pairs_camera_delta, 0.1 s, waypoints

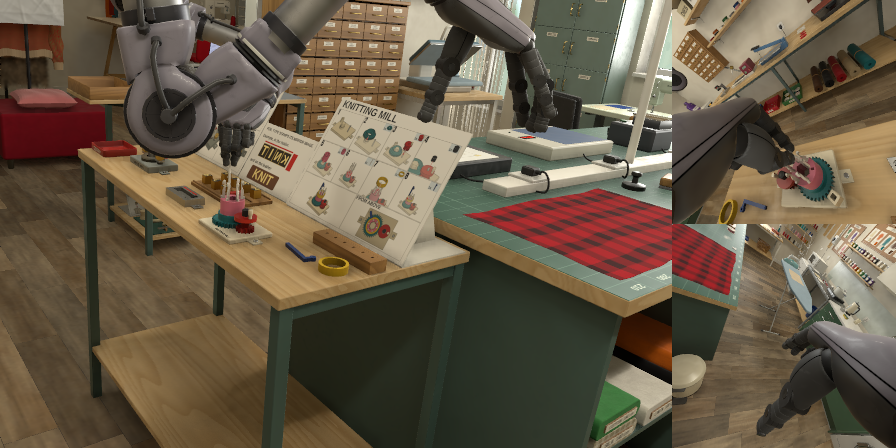R 157 -120 701, -8 94 34, 99 3 15, 96, tips 15 -12 123, 26 105 124, 5 106 125, -16 106 122, -40 102 103. L -225 -137 1356, -15 96 24, 51 -13 85, 0, tips 15 -39 125, 21 -53 126, 5 -43 71, -11 -40 63, -27 -38 57. Base. Camera 496, 9 -94 -33

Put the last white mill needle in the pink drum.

R: position x=+0 y=+0 z=+1 rotation rx=+0.0 ry=-0.5 rz=+0.5 thumb thumb_x=+0 thumb_y=+0 thumb_z=+0 index index_x=+0 index_y=+0 index_z=+0 ring ring_x=+0 ring_y=+0 ring_z=+0 | L: position x=+0 y=+2 z=+2 rotation rx=+0.4 ry=-0.4 rz=-0.2 grip=+1 thumb thumb_x=+1 thumb_y=-5 thumb_z=-1 index index_x=+0 index_y=+5 index_z=-1 middle middle_x=+0 middle_y=+0 middle_z=+0 ring ring_x=+0 ring_y=+0 ring_z=+0 little little_x=+0 little_y=+0 little_z=+0 | base forward=+0 left=+0 turn_left=+0.0
